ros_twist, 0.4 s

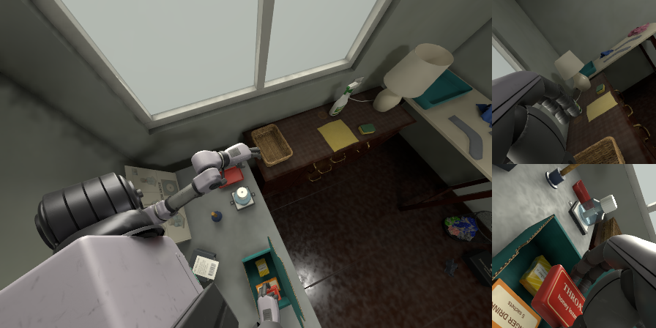R 126 -201 136, 40 -9 -91, 33 94 5, 50, tips 15 14 124, 23 78 125, 5 78 125, -12 43 56, -28 40 51. L 406 267 358, 43 -9 -90, -88 18 -44, 66, tips 15 -7 125, 24 -87 125, 5 -87 125, -11 -40 66, -27 -38 60. Base. Camera 198 46 1011, 26 31 -91, 77 -64 0

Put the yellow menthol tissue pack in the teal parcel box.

right_twist: {linear: {x: 0.008, y: -0.006, z: -0.075}, angular: {x: 0.00, y: 0.00, z: -0.01}}
right_gripper: {position: 0.035}
right_thumb: {thumb_x: 0.000, thumb_y: 0.000, thumb_z: 0.000}
right_index: {index_x: 0.000, index_y: 0.000, index_z: 0.000}
right_middle: {middle_x: 0.000, middle_y: 0.000, middle_z: 0.000}
right_ring: {ring_x: 0.000, ring_y: 0.000, ring_z: 0.000}
right_little: {little_x: 0.000, little_y: 0.000, little_z: 0.000}
left_twist: {linear: {x: 0.000, y: 0.000, z: 0.000}, angular: {x: 0.00, y: 0.00, z: 0.00}}
left_gripper: {position: 0.066}
left_thumb: {thumb_x: 0.000, thumb_y: 0.000, thumb_z: 0.000}
left_index: {index_x: 0.000, index_y: 0.000, index_z: 0.000}
left_middle: {middle_x: 0.000, middle_y: 0.000, middle_z: 0.000}
left_ring: {ring_x: 0.000, ring_y: 0.000, ring_z: 0.000}
left_little: {little_x: 0.000, little_y: 0.000, little_z: 0.000}
cmd_vel: {linear: {x: 0.000, y: 0.000}, angular: {z: 0.000}}
